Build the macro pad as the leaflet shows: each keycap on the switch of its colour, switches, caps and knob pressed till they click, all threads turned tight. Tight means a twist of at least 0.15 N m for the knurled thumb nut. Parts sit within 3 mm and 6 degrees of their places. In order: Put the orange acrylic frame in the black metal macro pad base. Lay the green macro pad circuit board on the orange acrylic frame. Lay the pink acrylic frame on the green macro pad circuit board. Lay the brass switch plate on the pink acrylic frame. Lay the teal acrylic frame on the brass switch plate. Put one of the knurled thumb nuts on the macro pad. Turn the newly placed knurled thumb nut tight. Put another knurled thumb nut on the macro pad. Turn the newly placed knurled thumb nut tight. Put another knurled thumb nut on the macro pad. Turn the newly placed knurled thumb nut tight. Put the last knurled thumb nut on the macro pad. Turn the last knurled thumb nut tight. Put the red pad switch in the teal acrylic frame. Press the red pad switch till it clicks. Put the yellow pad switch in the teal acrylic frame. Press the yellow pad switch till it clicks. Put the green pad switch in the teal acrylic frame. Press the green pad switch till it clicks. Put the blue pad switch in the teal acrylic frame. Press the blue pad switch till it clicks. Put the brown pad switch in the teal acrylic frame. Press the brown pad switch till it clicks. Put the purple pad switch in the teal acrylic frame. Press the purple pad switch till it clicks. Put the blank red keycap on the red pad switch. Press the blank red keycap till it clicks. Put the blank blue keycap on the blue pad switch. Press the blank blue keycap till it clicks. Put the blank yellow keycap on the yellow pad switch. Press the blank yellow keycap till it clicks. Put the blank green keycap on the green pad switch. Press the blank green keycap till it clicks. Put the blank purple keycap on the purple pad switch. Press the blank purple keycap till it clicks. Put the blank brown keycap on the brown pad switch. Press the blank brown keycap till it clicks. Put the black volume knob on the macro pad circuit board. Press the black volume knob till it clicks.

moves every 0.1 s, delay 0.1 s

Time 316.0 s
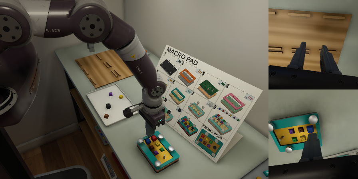C539 R515652378500600500447500585000e475539367 L438641521500600500459500591036e419522494

R477499543500490500500
R476499547501489500500
R475499548501489500500
R475500548500489500500
R475500549500489501500
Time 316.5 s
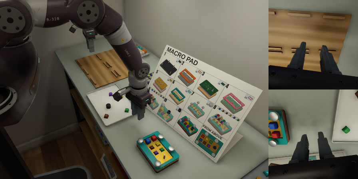C539 R503652404501600499431501573025e468538384 L438641522500600500459500591036e419522494

R475499549501489501500
R475499548501490500500
R475499548501490500500
R475501547501489501500
R478507544501489500500
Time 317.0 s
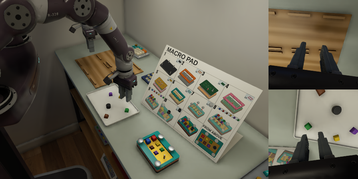C539 R489652431500600499418500558025e458541400 L438641522500600500459500591036e419522494

R481515538501490500500
R487519524501493500500
R494519510501496500500
R498511502501498500500
R499503499
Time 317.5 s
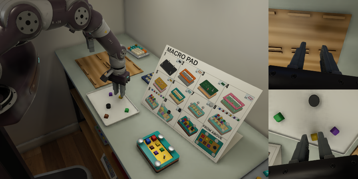C539 R483661442500600500412500548025e454551407 L438642522500600500459500591036e419522494

hold
hold
R499506499
R499512499
R499513499
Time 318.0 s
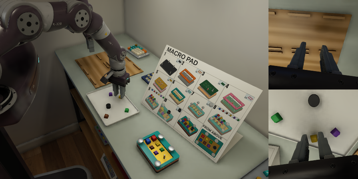C539 R483664442500600500412500548025e454554407 L438641522500600500459500591036e419522494

R499510499
R499505499
hold
hold
R499499498500499500488
hold
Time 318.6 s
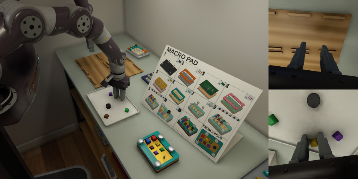C539 R483667442500600500412500548025e455556407 L438641522500600500459500591036e419522494

R500499499
hold
R499497499
R500487497500499500500
R502475493500497500500
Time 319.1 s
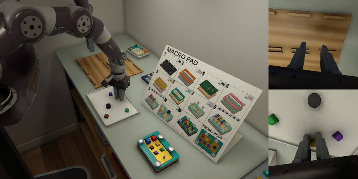C539 R483666442500600500412500547017e455554407 L438642522500600500459500591036e419522494

R509467482500490500500
R516467470500484501500
R522478459500482501500
R526493452500482500500
R528499449500481500500
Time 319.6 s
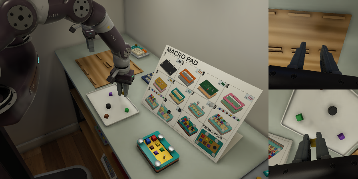C539 R491652428500600501403499525017e461540396 L438641522500600500459500591036e419522494

R527500449499481500500
R527499449499482500500
R527499448500482499500
R527500448500482499500
R527500449500482500500
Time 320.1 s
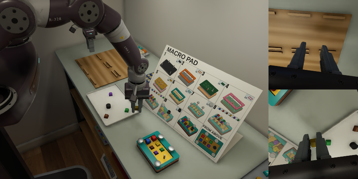C539 R507652401500600501400500490017e471539379 L438642522500600500459500591036e419522494

R528500449500481500500
R528500448500481499500
R527500450499482499500
R525502454499484500500
R517509469500488499500
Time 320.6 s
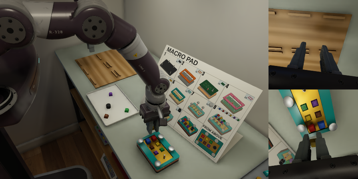C539 R522653374499600501410500457017e479543362 L438641522500600500459500591036e419522494

R507516485500493499500
R502511494
hold
hold
hold
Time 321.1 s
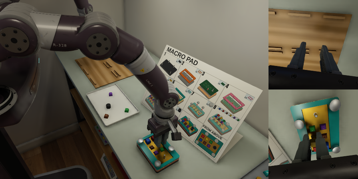C539 R525657368500600500414500450017e480548360 L438641522500600500459500591036e419522494

R499503499
R499506499
R499506499
R500504500
R499504499
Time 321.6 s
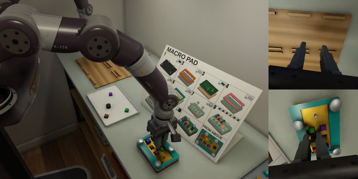C539 R525660368500600500414500450017e481550360 L438641522500600500459500591036e419522494

R499503498
R500501499
R500500500
hold
R499500501
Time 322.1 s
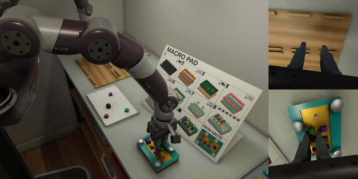C539 R525661368499600500414500450017e481551360 L438641522500600500459500591036e419523494

hold
R498500500
R498500499
R499500498
hold
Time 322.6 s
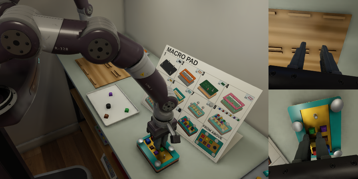C539 R525661368500600500414500450017e481551360 L438641522500600500459500591036e419523494

R500500499
hold
R499499500
hold
hold
R499500499500500500510
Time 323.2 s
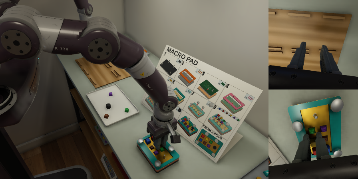C539 R525661368500600500414500450017e481551360 L438641522500600500459500591036e419523494

R499500499500500500504
R499499499
R500496500
R499493500
R498490502
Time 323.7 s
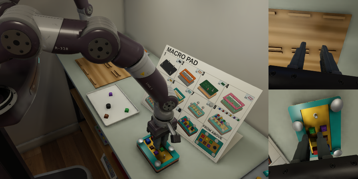C539 R525660368500600500414500450021e481550360 L438641522500600500459500591036e419522494

R496489503
R497492503
hold
hold
hold
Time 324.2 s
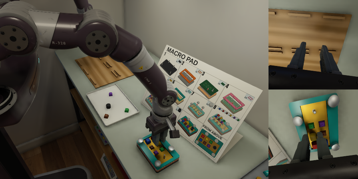C539 R524657369500600500414500450021e480547361 L438641522500600500459500591036e419522494

R500499499500500500479
hold
R499499499
hold
R499500499
R499505499
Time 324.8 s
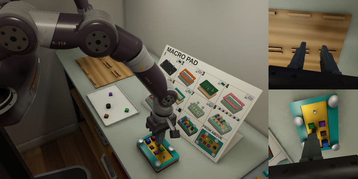C539 R524657369499600500414499450000e480547361 L438641522500600500459500591036e419522494

R500509499
R500510499
R499510499
R499511499
R499513498
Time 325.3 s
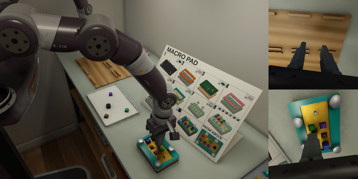C539 R525659369500600500414500450000e481550361 L438641522500600500459500591036e419523494

R499514498
R499512498
R499505498
R499496499
R497487503
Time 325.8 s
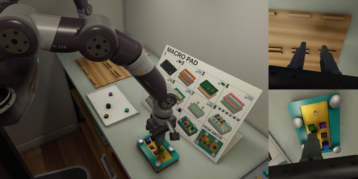C539 R525659369499600500414499450000e480549361 L438642522500600500459500591036e419523494

R494480507
R493485505
hold
hold
hold
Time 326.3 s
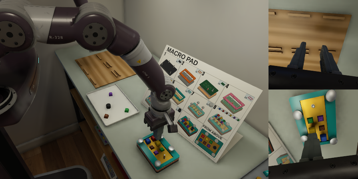C539 R523653371500600500414500450000e479543363 L438641522500600500459500591036e419522494

R500500499
hold
R495498505500497499525
R489496515500492499500
R481496528500487500500
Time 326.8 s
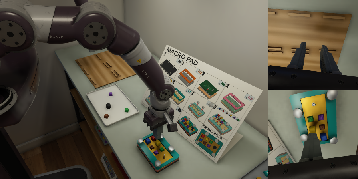C539 R521653374500600500417500445025e478542365 L438641521500600500459500591036e419522494

R474497540500481500500
R469498547501478500500
R468499549501477501500
R467500549500476501500
R467499549501476500500
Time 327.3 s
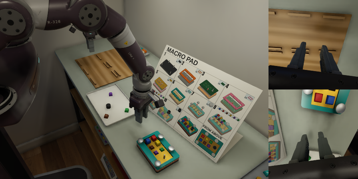C539 R505652400500600499445499417025e469538381 L438641522500600500459500591036e419522494

R469502548501476500500
R471509544501476501500
R477516534501480501500
R487521519501487500500
R494518507501493500500
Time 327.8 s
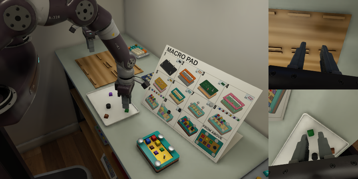C539 R492659420500600499480499402025e462544395 L438642522500600500459500591036e419522494

R498508501
hold
hold
hold
R500506500
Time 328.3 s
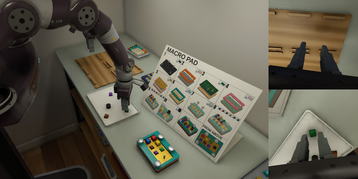C539 R492661421500600500482500402025e462546396 L438641522500600500459500591036e419522494

R501512500500499500500
R500513499
R500510499
R499506498
hold
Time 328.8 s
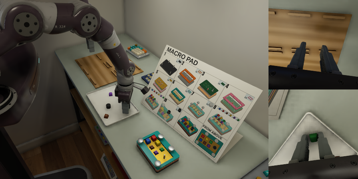C539 R492667421500600500483500402025e463551396 L438641522500600500459500591036e419522494

hold
hold
R500499499500500500488
hold
R499499499
hold
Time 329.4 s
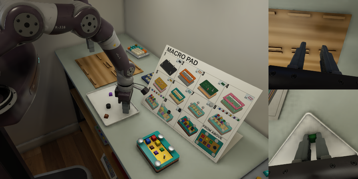C539 R492667421500600500483500402017e463551396 L438641522500600500459500591036e419522494

R499497499
R501485497500502500500
R504473492500505500500
R511466480500512500500
R519468466500518500500
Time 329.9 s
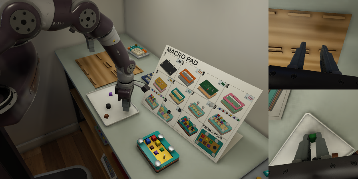C539 R494659419500600500477500403017e463542392 L438642522500600500459500591036e419522494

R526480456500521500500
R530493449500521500500
R532500447499521500500
R532500447499521500500
R532500447499521500500
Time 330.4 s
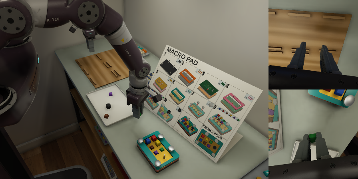C539 R509652394499600501442500419017e473539375 L438641522500600500459500591036e419522494

R532500447499520499500
R531500447499520499500
R529501450499519500500
R521509465500514499500
R510516482500508499500
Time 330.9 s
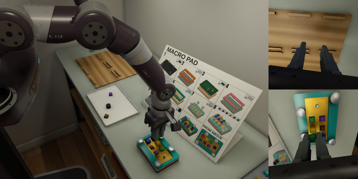C539 R526653367499600501417500445017e480545359 L438641522500600500459500591036e419522494

R503512493499504499500
hold
hold
hold
R499503499
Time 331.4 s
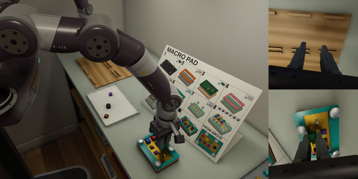C539 R527657365500600500414500449017e481548358 L438641522500600500459500591036e419522494

R499506499
R499506500
R499505500
R499504499
R500503498
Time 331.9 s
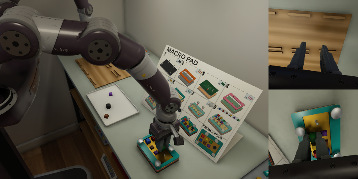C539 R527660365500600500414500449017e481551358 L438641522500600500459500591036e419522494

hold
R500500500
hold
R499500501
hold
R498500500
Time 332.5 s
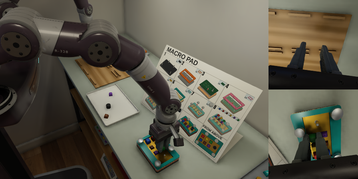C539 R527661365500600500414500449017e481551359 L438641521500600500459500591036e419523494

R498500499
hold
R499500498
R500500499
hold
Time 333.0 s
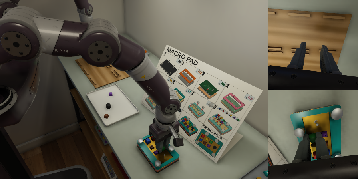C539 R527661365500600500414500449017e481551358 L438641522500600500459500591036e419522494

hold
R499499500
hold
hold
R499500499500500500510
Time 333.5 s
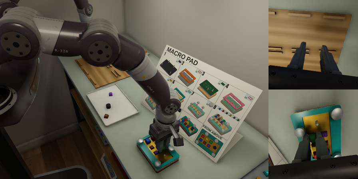C539 R527661365500600500414500449017e481551359 L438641522500600500459500591036e419523494

R499500499500500500504
hold
R500496500
R500493499
R500490498
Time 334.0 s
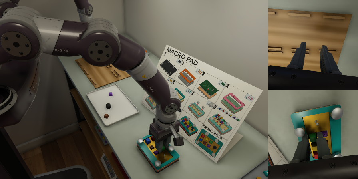C539 R527660365500600500414500449021e481550359 L438641522500600500459500591036e419522494

R499488498
R499492498
hold
R500499499
hold
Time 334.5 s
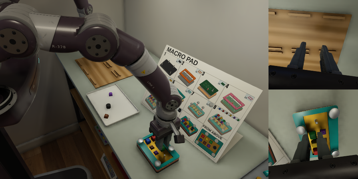C539 R527657364500600500414500449021e481548358 L438641522500600500459500591036e419522494

R499499499500500500479
hold
hold
hold
R499500500
R499505500
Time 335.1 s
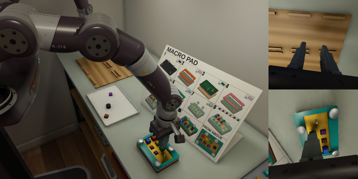C539 R527657364500600500414500449000e481548358 L438641522500600500459500591036e419522494

R499509500
R500510499501500500500
R500510499
R499511499
R499513499
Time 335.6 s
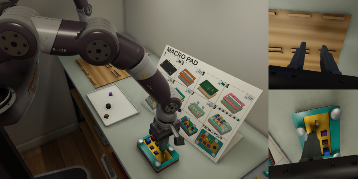C539 R527659364501600500414501449000e481551358 L438641522500600500459500591036e419523494

R499513499
R499512499500500501500
R499504499
R499495500
R497486504
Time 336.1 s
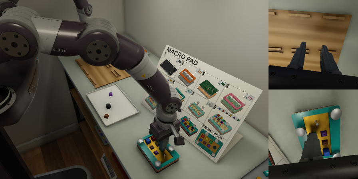C539 R527659365499600500414499449000e481550358 L438642522500600500459500591036e419523494

R495480508
R494485506
hold
R499499499
hold
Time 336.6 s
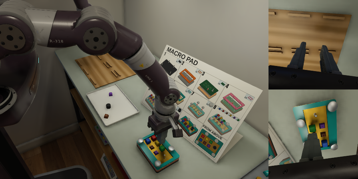C539 R526653367500600500414500449000e480545360 L438641522500600500459500591036e419522494

hold
hold
R491497510500502500525
R484495522500503500500
R476496535500504500500
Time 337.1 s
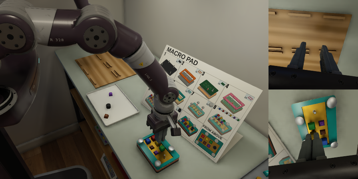C539 R523652372500600500413500451025e478542363 L438641521500600500459500591036e419522494

R469498545500506500500
R467499549500506500500
R466499549500506500500
R466499549500507500500
R466499550501507500500
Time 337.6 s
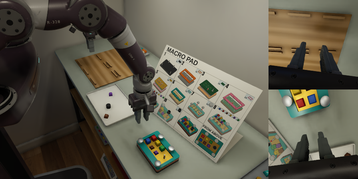C539 R506652398500600499408500462025e470538380 L438641522500600500459500591036e419522494

R466500550501506501500
R466499550501506501500
R467499550501506500500
R467499549500506500500
R466500549500507500500
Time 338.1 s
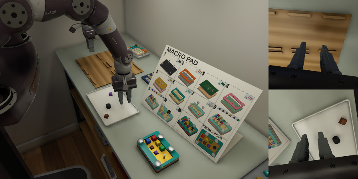C539 R487652426500600499404500473025e458538398 L438641522500600500459500591036e419522494

R467501550501507500500
R468506548501506500500
R472511542501506500500
R481518527501504501500
R491521513501502501500
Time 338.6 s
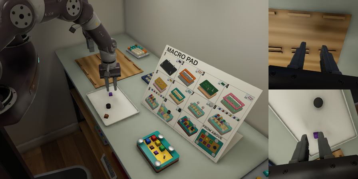C539 R472657449500600499401500484025e447547411 L438641522500600500459500591036e419522494

R497514504501501500500
R499504500
hold
hold
R499505499
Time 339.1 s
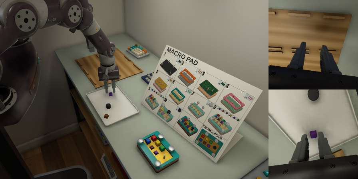C539 R471661450500600500401500485025e447551412 L438641522500600500459500591036e419522494

R499512499
R500513499
R500510498
R499505498
R499501499
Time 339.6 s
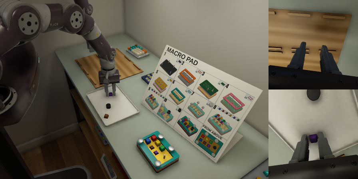C539 R471667450500600500401500485025e447556412 L438642522500600500459500591036e419522494

hold
hold
R500499499500500500488
hold
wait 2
R499497498501501500500
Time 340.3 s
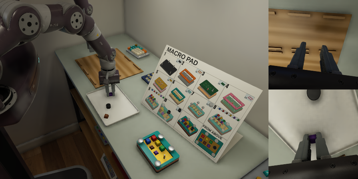C539 R471667450500600500401500485017e447556412 L438641522500600500459500591036e419522494

R500486497501502500500
R503474493500504500500
R509467480499510500500
R516467467499516500500
R523479456500519501500
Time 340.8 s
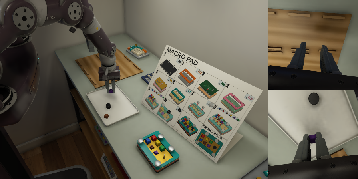C539 R474656444500600501400500496017e450542407 L438642522500600500459500591036e419522494

R527493449499519501500
R528499447499519500500
R528500447499519499500
R528500447499519500500
R528499447499518500500
